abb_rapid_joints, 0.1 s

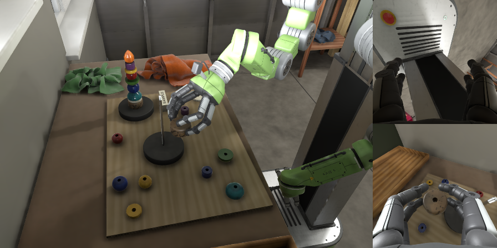R joints -42 -14 76 67 14 -88 127, 550 158 1017, 73 39 -56, 47 -88 0, 18, tips 18 -19 144, 18 15 142, -18 32 146, -18 -32 147. L joints -10 -46 29 72 58 -88 109, 89 67 508, -33 -46 -82, 4 -88 48, 126, tips 18 74 147, 18 -74 147, -18 -74 147, -18 74 147. Torso joints 622. Base. Camera 624 698 1489, -13 -74 -66, -99 17 0
T_ROB_R: MoveAbsJ [-41.9,-14.4,75.7,67.4,14.0,-87.8,127.0], vmax, fine, tool0;
T_ROB_R: g_MoveTo 17.7;
T_ROB_R: Set_thumb [18.4,-18.9,143.9];
T_ROB_R: Set_index [18.4,14.8,142.4];
T_ROB_R: Set_middle [-18.4,32.2,146.5];
T_ROB_R: Set_ring [-18.4,-31.9,146.6];
T_ROB_L: MoveAbsJ [-9.8,-46.1,28.8,72.2,57.8,-88.2,108.5], vmax, fine, tool0;
T_ROB_L: g_MoveTo 126.1;
T_ROB_L: Set_thumb [18.4,74.0,146.6];
T_ROB_L: Set_index [18.4,-74.1,146.5];
T_ROB_L: Set_middle [-18.4,-74.1,146.5];
T_ROB_L: Set_ring [-18.4,74.1,146.5];
Set_torso [621.9];
Set_base [0.0,0.0,0.0];

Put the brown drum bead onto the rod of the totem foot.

T_ROB_R: MoveAbsJ [-37.5,-13.3,80.3,66.8,19.5,-93.8,125.9], vmax, fine, tool0;
T_ROB_R: g_MoveTo 17.6;
T_ROB_R: Set_thumb [18.4,-18.9,144.0];
T_ROB_R: Set_index [18.4,14.2,141.9];
T_ROB_R: Set_middle [-18.4,13.9,142.0];
T_ROB_R: Set_ring [-18.4,-13.7,141.4];
